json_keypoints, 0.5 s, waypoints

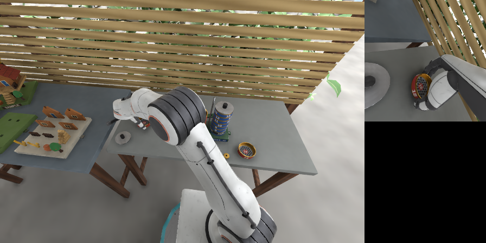R 568 493 29, 12 -24 -96, 90 44 1, 88, tips 22 9 177, 34 117 178, 9 120 178, -14 57 94, -30 55 85. Base. Camera 17 168 736, 63 8 -77, 12 -99 0
{"arm": {"points": [553.6, 521.5, 144.1, 519.9, 469.0, 28.2, 616.8, 516.0, 28.9], "thumb": [21.7, 9.4, 176.7], "index": [33.8, 117.1, 178.0], "middle": [8.6, 119.6, 178.0], "ring": [-13.8, 57.1, 93.7], "little": [-30.5, 55.5, 84.8]}, "base": [0.0, 0.0, 0.000]}

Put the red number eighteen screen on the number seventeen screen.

{"arm": {"points": [553.6, 521.2, 153.8, 528.6, 472.9, 38.0, 608.3, 511.6, 38.6], "thumb": [22.7, 40.4, 173.7], "index": [32.8, 103.2, 177.1], "middle": [8.7, 103.9, 175.0], "ring": [-13.8, 57.0, 87.1], "little": [-28.9, 56.5, 78.1]}}
